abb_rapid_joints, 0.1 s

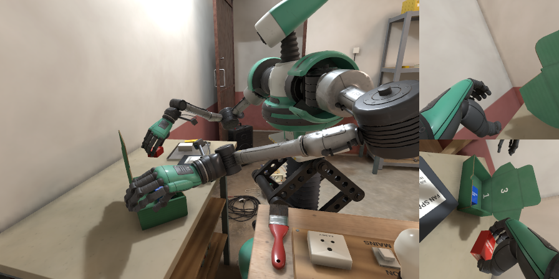R joints 41 33 -30 106 46 -70 -43, 577 -130 124, 47 -18 -87, 34 94 -1, 56, tips 16 11 124, 21 82 125, 4 81 126, -12 75 122, -28 90 109. L joints 92 82 -112 127 -17 -65 125, 542 347 167, 70 7 -71, -62 -44 -65, 62, tips 15 -8 124, 21 -85 125, 3 -85 125, -12 -86 121, -28 -88 109. Torso joints 241. Base. Camera 425 812 456, -9 -95 -31, -99 11 -6
T_ROB_R: MoveAbsJ [40.7,32.6,-30.3,105.5,46.1,-69.7,-42.9], vmax, fine, tool0;
T_ROB_R: g_MoveTo 55.5;
T_ROB_R: Set_thumb [15.6,11.0,124.4];
T_ROB_R: Set_index [21.1,81.7,125.4];
T_ROB_R: Set_middle [4.1,81.3,125.5];
T_ROB_R: Set_ring [-12.5,75.3,121.6];
T_ROB_R: Set_little [-27.5,90.1,108.9];
T_ROB_L: MoveAbsJ [92.1,82.3,-112.2,126.6,-16.5,-64.8,124.7], vmax, fine, tool0;
T_ROB_L: g_MoveTo 62.4;
T_ROB_L: Set_thumb [15.2,-7.7,124.2];
T_ROB_L: Set_index [21.3,-85.1,125.2];
T_ROB_L: Set_middle [3.5,-85.1,125.0];
T_ROB_L: Set_ring [-12.2,-86.3,121.3];
T_ROB_L: Set_little [-27.8,-87.7,108.9];
Set_torso [240.6];
Set_base [0.0,0.0,0.0];

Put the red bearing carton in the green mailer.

T_ROB_R: MoveAbsJ [47.2,25.5,-33.6,95.1,53.9,-69.6,-57.0], vmax, fine, tool0;
T_ROB_R: g_MoveTo 40.5;
T_ROB_R: Set_thumb [15.8,22.3,123.4];
T_ROB_R: Set_index [21.0,75.0,125.1];
T_ROB_R: Set_middle [4.1,75.6,124.5];
T_ROB_R: Set_ring [-12.4,75.7,121.6];
T_ROB_R: Set_little [-27.4,90.3,109.0];
T_ROB_L: MoveAbsJ [92.0,82.4,-112.3,126.6,-16.6,-64.7,124.8], vmax, fine, tool0;
T_ROB_L: Set_thumb [15.3,-7.8,124.2];
T_ROB_L: Set_index [21.3,-85.3,125.2];
T_ROB_L: Set_middle [3.5,-85.3,125.0];
